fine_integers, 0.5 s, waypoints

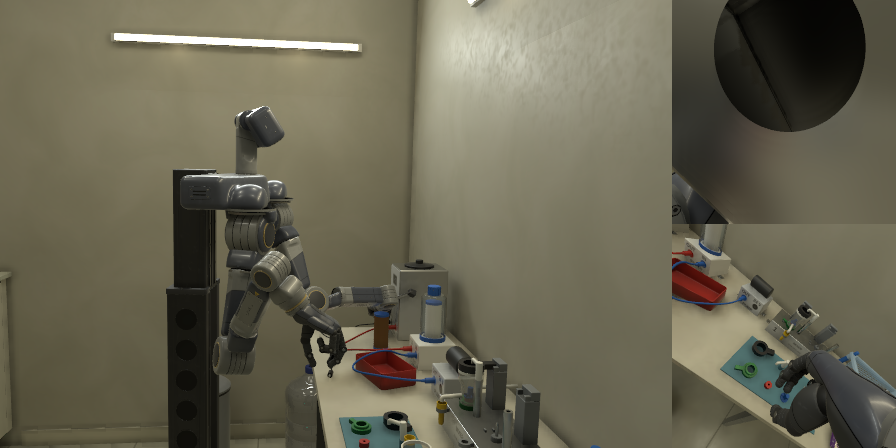R 273 -371 193, 1 0 -100, 99 16 0, 23, tips 15 28 124, 24 66 126, 7 66 125, -10 40 66, -21 40 59. L 468 486 44, 13 42 -90, 31 -88 -37, 11, tips 15 -34 125, 23 -60 125, 7 -59 126, -10 -40 66, -21 -39 60. Base. Camera 327 -1550 622, -2 99 -10, 100 3 2
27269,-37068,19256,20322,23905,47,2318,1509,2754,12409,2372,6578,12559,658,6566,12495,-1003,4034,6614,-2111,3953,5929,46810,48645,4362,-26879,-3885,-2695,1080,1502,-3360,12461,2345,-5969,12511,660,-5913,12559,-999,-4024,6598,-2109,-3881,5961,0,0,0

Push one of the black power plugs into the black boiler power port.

27251,-37064,19265,20322,23909,53,2280,1507,2764,12409,2371,6590,12561,651,6546,12496,-1007,4034,6617,-2079,3951,5930,47937,48450,4362,-26885,-3884,-2697,0,2208,-8173,9431,1945,-3569,11311,459,-3513,11059,-994,-4016,6069,-2021,-3993,5448,-20,-3,9
